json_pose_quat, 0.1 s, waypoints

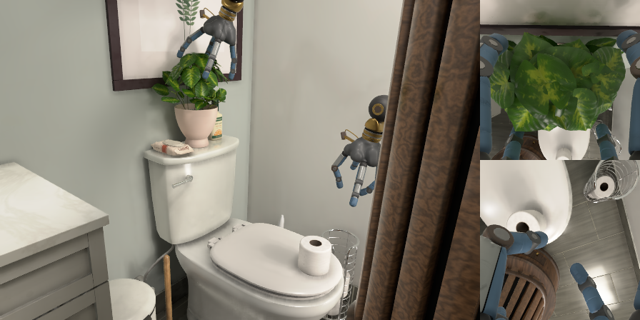R 586 -229 724, 16 14 -98, -49 -84 -21, 53, tips 0 -37 179, 146 0 158, 0 36 179, -146 0 158. L 969 204 1103, 31 34 -89, 95 -17 27, 191, tips 0 107 180, 102 0 182, -1 -103 182, -104 0 182. Camera -375 420 1167, 92 -24 -31, -25 -97 2
{"right": {"position": [0.586, -0.229, 0.724], "rotation": [0.091, -0.958, 0.264, -0.061], "gripper": 0.053, "thumb": [0.000, -0.037, 0.179], "index": [0.146, 0.000, 0.158], "middle": [0.000, 0.036, 0.179], "ring": [-0.146, 0.000, 0.158]}, "left": {"position": [0.969, 0.204, 1.103], "rotation": [0.023, -0.728, -0.644, -0.234], "gripper": 0.191, "thumb": [0.000, 0.107, 0.180], "index": [0.102, 0.000, 0.182], "middle": [-0.001, -0.103, 0.182], "ring": [-0.104, 0.000, 0.182]}}

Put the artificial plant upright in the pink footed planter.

{"right": {"position": [0.576, -0.212, 0.720], "rotation": [0.099, -0.947, 0.300, -0.065], "thumb": [0.000, -0.037, 0.178]}, "left": {"position": [0.957, 0.194, 1.122], "rotation": [0.029, -0.728, -0.644, -0.233], "index": [0.103, 0.001, 0.182], "middle": [0.000, -0.104, 0.181]}}
